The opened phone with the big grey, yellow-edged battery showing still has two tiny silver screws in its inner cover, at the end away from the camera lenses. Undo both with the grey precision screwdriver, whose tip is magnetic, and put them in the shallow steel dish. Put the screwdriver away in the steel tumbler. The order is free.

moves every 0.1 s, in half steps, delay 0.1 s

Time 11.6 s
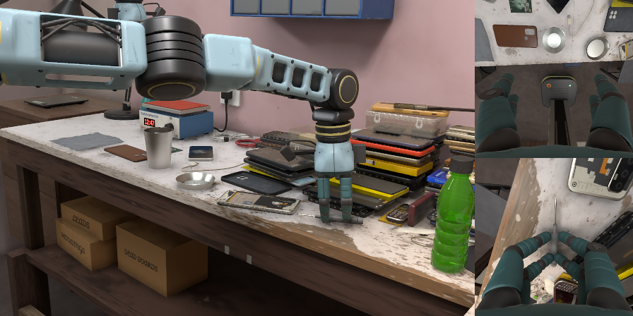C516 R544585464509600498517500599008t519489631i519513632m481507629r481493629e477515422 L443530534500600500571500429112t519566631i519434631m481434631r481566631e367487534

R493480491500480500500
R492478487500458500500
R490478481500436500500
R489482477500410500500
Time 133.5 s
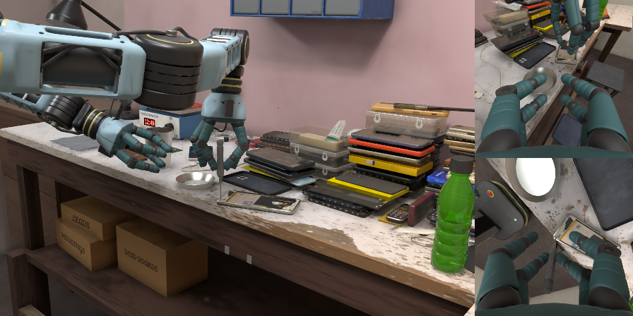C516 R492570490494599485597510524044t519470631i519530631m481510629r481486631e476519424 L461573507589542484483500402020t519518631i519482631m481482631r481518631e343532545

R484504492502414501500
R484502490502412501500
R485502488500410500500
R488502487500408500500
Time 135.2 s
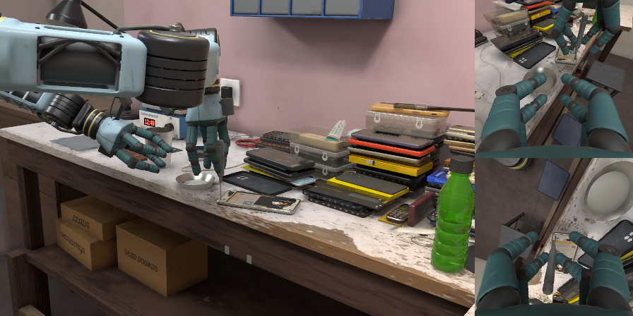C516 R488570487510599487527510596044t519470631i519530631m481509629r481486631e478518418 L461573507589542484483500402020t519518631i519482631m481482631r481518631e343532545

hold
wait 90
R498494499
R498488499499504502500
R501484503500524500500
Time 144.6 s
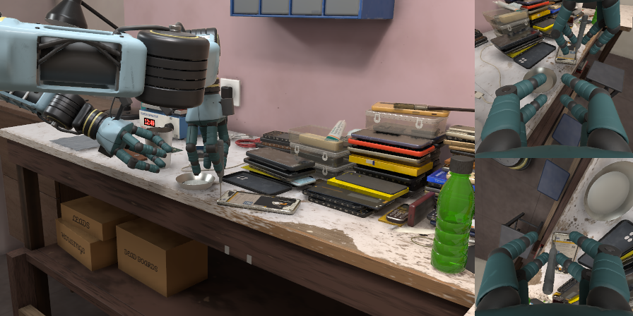C516 R488570487510599487527510596044t519470631i519530631m481509629r481486631e478518418 L461573507589542484483500402020t519518631i519482631m481482631r481518631e343532545

R504484506500550500500
R509488510500588500500
R512494513500618500500
R518498515500638500500
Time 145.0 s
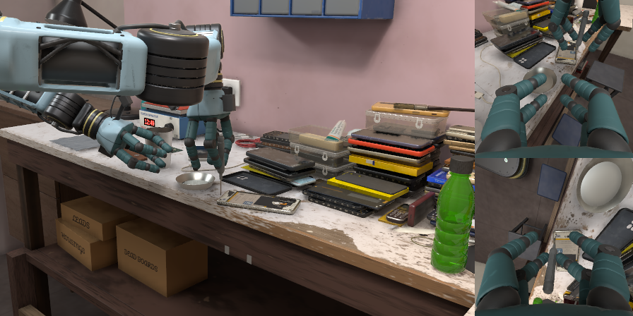C516 R489568488507599486541510591044t519470631i519530631m481510629r481486631e478517420 L461573507589542484483500402020t519518631i519482631m481482631r481518631e343532545

R521500512500648500500
R523500506501652498500
R523500500501654498500
R525500494501654498500
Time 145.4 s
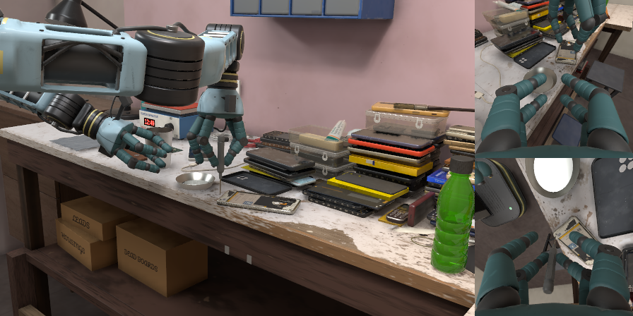C516 R492568490494599485594511531044t519470631i519530631m481510629r481486631e476518424 L461573507589542484483500402020t519518631i519482631m481482631r481518631e343532545

R526500488500654500500
R523500483500654500500
R518498479500654500500
R513498477500654500500
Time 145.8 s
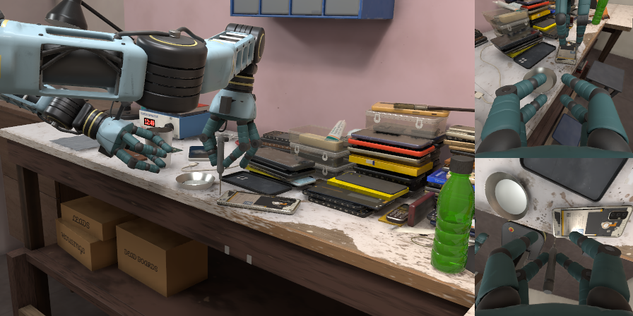C516 R496568489485599494587510451044t519470631i519530631m481510629r481486631e477519421 L461573507589542484483500402020t519518631i519482631m481482631r481518631e343532545

R508500473500654500500
R504500472500654500500
R498500471499654502500
R493498472499654502500
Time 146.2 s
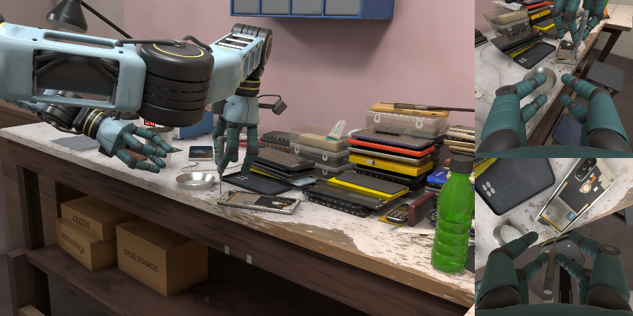C516 R498568486485599505533510406044t519470631i519530631m481510629r481486631e480521410 L461573507589542484482500402020t519518631i519482631m481482631r481518631e343532545

R485498476499654502500
R480500478499654502500
R477500481499654502500
R475500487500656500500
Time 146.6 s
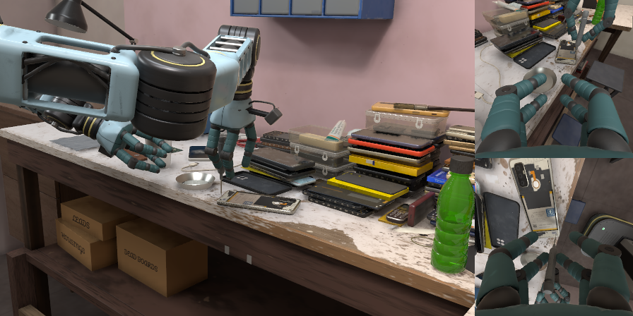C516 R497568482495599515444510418044t519470631i519530631m481510629r481486631e480523400 L461573507589542484482500402020t519518631i519482631m481482631r481518631e343532545

R472500490500656500500
R472498496500656500500
R471498502500654500500
R473498509502654501500
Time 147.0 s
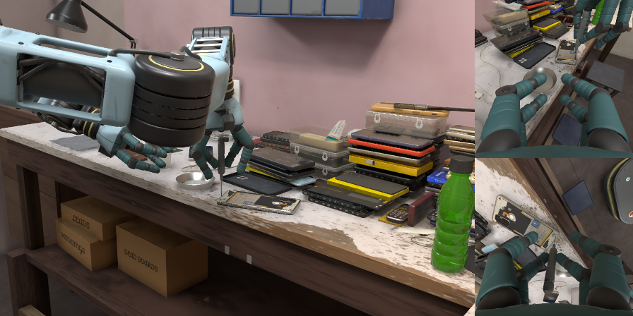C516 R493569480508599513402510486044t519470631i519530631m481510629r481486631e480524397 L461573507589542484482500402020t519518631i519482631m481482631r481518631e343532545

R474500514500654500500
R479500518500654500500
R482500521500652500500
R487500519500632500500
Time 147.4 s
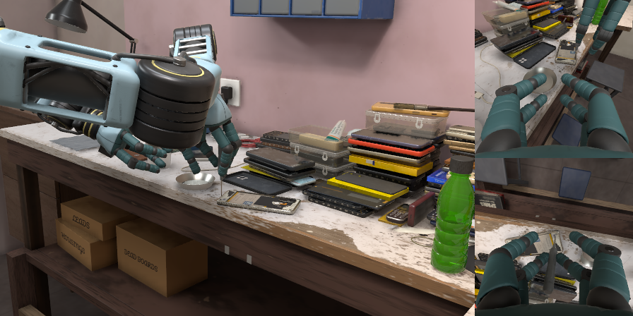C516 R490569482515599503423510563044t519470631i519530631m481510629r481486631e479526404 L461573507589543484483500402020t519518631i519482631m481482631r481518631e343532545

R490500516500606500500
R494500511500568500500
hold
R497500501
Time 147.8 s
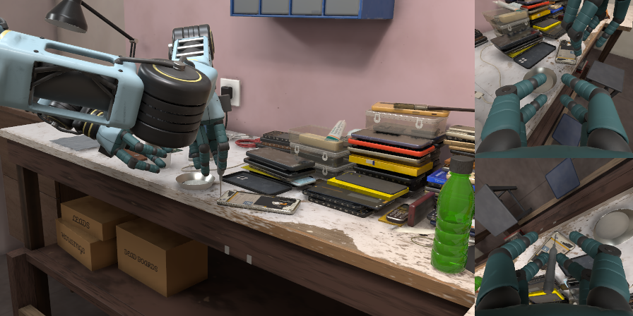C516 R488569485514599494475510596044t519470631i519530631m481510629r481486631e478528413 L461573507589542484483500402020t519518631i519482631m481482631r481518631e343532545

hold
hold
hold
R498500499503500499500
R499502497505500498500
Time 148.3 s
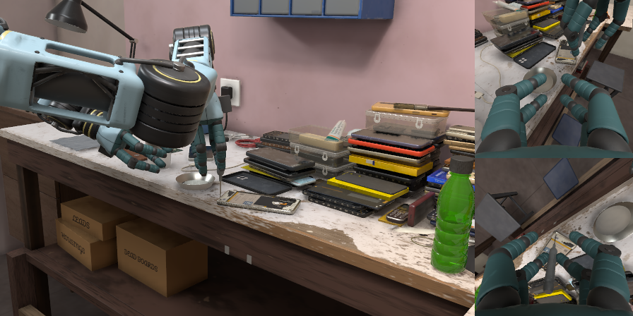C516 R488569485514599493481510598044t519470631i519530631m481510629r481486631e477528413 L461573507589542484483500402020t519518631i519482631m481482631r481518631e343532545

R497506497
R497508497
hold
hold
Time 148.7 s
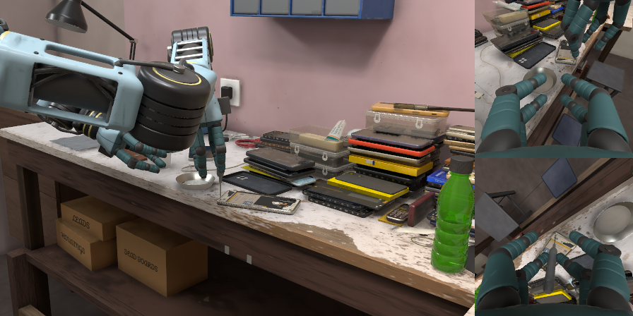C516 R488570485514599495481508598044t519470631i519530631m481510629r481486631e478529412 L461573507589542484483500402020t519518631i519482631m481482631r481518631e343532545

hold
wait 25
R499502497500492500500
R499502496500482500500
R500502494500464500500
